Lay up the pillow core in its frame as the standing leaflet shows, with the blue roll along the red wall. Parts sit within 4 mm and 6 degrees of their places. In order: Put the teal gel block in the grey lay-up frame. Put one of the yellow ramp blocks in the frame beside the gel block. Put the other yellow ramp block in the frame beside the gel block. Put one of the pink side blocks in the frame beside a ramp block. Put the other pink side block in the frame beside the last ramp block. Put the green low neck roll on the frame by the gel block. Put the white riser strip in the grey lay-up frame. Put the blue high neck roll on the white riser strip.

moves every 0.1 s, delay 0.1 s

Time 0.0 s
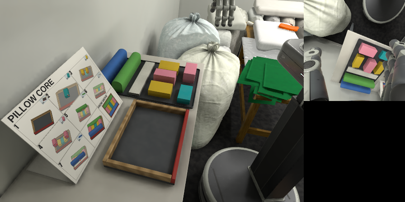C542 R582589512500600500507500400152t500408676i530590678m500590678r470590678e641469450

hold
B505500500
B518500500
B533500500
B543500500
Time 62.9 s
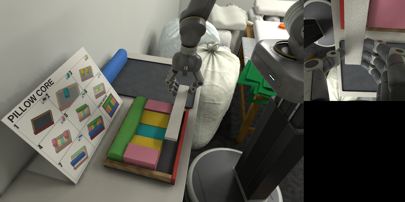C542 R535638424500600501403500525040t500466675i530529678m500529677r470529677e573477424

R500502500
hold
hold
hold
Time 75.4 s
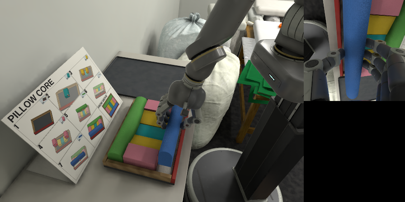C542 R522634374480598504405480526040t500466675i530530678m500530677r470530678e578478386

R500515500499500500500
R499514500t500508498i500495499m500495499r500495499
R500511502
R500508502
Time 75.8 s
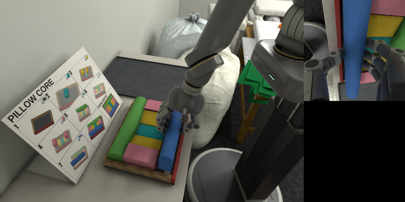C542 R522641374480598502405480526040t500466675i530529678m500529677r470529677e573482384

R500506501502500500500
R500505499503500500500
R501506499503500499500
R500505499
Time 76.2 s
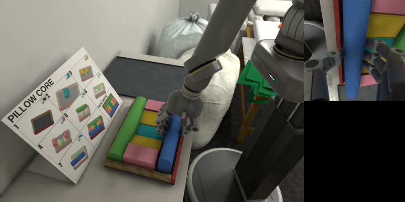C542 R522644374480598504405480525039t500466675i530529678m500529677r470529677e572485380

R499502500501500500500
hold
hold
hold
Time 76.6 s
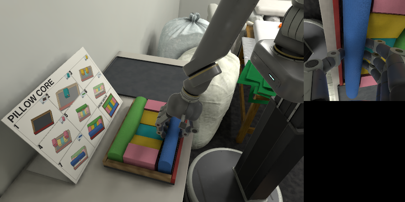C542 R522645374481598506405480525039t500466675i530528678m500529677r470529677e571486377

Rt500504500i500498500m500498500r500498500
Rt500499500i500499500m500500501r500500501
R501499500t500498500i500502500m500502500r500502500
Rt500497500i500503500m500503500r500503500
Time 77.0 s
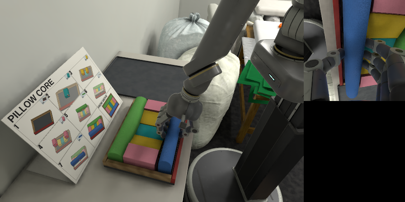C542 R522645374481598506405480525041t500465676i530529678m500529678r470529678e571486377

Rt500497500i500504500m500504500r500504500
Rt500492500i500510500m500509500r500509500
Rt500484500i500517500m500517500r500517500
R499498500t500483500i500519500m500519500r500519500
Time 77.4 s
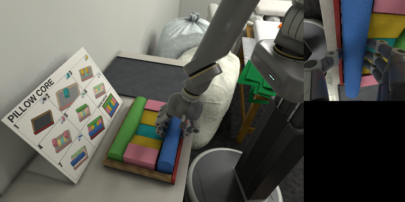C542 R522645374481598506405480525052t500460676i530536678m500535678r470535678e572486377

R500490500m500515500
R500479500i500508500r500508500
R500465500
R500455500
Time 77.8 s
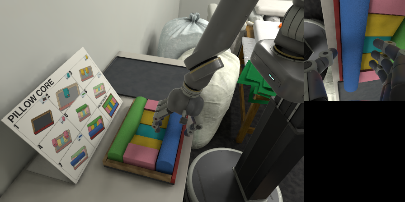C542 R522639374480598506405480525083t500446676i530552678m500552678r470552678e575482380

R501451500
R501453501
R500462500
R500474500
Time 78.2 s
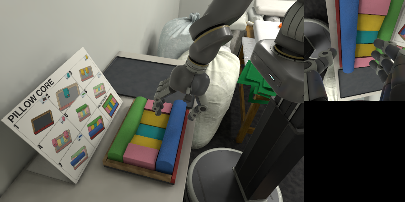C542 R522618374480598506405479525084t500445676i530553678m500553678r470553678e589471392

R500487500
hold
hold
hold
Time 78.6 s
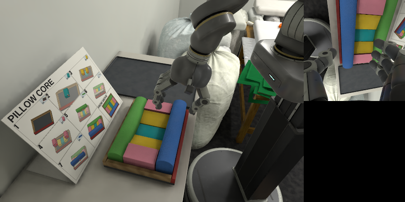C542 R522613374480598506405480525084t500445676i530553678m500553678r470553678e594469396

hold
R500500500
hold
hold
